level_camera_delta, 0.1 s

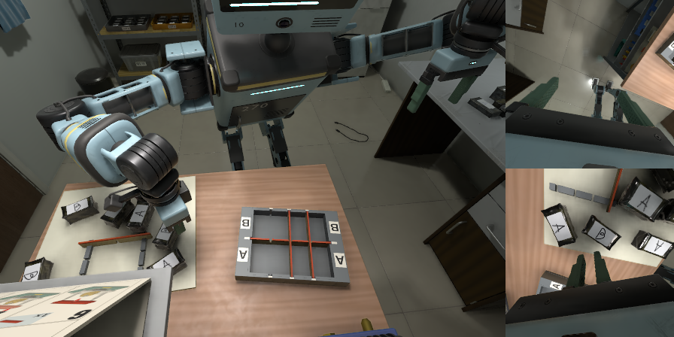R -172 505 272, -1 100 0, -57 0 82, 17. L 431 346 507, 0 100 0, -96 0 -29, 110. Base. Camera 595, 0 76 65, 100 0 0

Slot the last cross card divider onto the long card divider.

R452502500500519500500 L500500500 B500500500
